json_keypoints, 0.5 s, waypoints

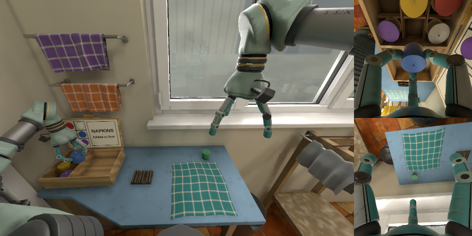R 445 82 368, 0 0 -100, 0 100 0, 142, tips 0 -82 147, 71 41 147, -71 41 147. L 179 702 117, 8 -14 -99, 37 92 -9, 44, tips 0 31 146, 25 -14 146, -26 -15 146. Base. Head 34 28. Camera 99 55 549, 73 49 -47, 56 -83 0
{"right": {"points": [445.7, 81.9, 487.7, 445.2, 0.8, 367.8, 445.5, 162.9, 367.7], "thumb": [0.0, -81.8, 146.7], "index": [70.7, 40.8, 146.7], "middle": [-70.7, 40.8, 146.7]}, "left": {"points": [169.3, 718.1, 235.8, 191.3, 731.2, 114.3, 167.5, 672.4, 120.4], "thumb": [0.0, 31.0, 146.0], "index": [25.3, -14.5, 145.9], "middle": [-25.5, -14.7, 145.7]}, "base": [0.0, 0.0, 0.000], "head": [0.593, 0.486]}

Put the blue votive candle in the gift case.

{"right": {"points": [446.2, 81.7, 487.7, 445.9, 0.7, 367.7, 446.2, 162.8, 367.7]}, "left": {"points": [153.3, 742.3, 226.0, 172.2, 749.3, 105.1, 153.0, 704.0, 109.6], "thumb": [0.0, 20.9, 142.6], "index": [12.7, -7.3, 140.8], "middle": [-13.0, -7.3, 140.9]}, "base": [0.0, 0.0, -0.001]}
